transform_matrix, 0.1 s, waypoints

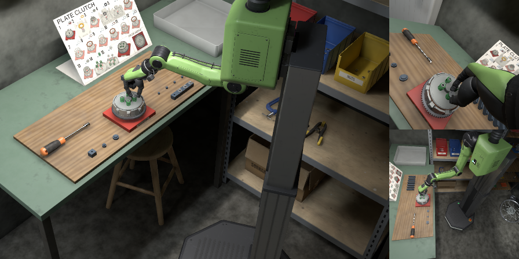R 496 -197 973, 0 0 -100, 99 -12 0, 5, tips 10 33 125, 19 60 126, 7 45 76, -10 41 68. Base. Camera -66 1321 2317, 15 -71 -69, -97 -24 4
matrix: 0.125 0.992 -0.001 0.496 0.992 -0.125 0.000 -0.197 0.000 -0.001 -1.000 0.973; gripper: 0.005; thumb: 0.010 0.033 0.125; index: 0.019 0.060 0.126; middle: 0.007 0.045 0.076; ring: -0.010 0.041 0.068
base: 0.000 0.000 0.000

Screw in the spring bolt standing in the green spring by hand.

matrix: 0.134 0.991 -0.005 0.496 0.991 -0.134 0.001 -0.197 0.000 -0.005 -1.000 0.974; gripper: 0.003; thumb: 0.016 0.031 0.125; index: 0.015 0.062 0.126; middle: 0.007 0.045 0.075; ring: -0.010 0.041 0.067
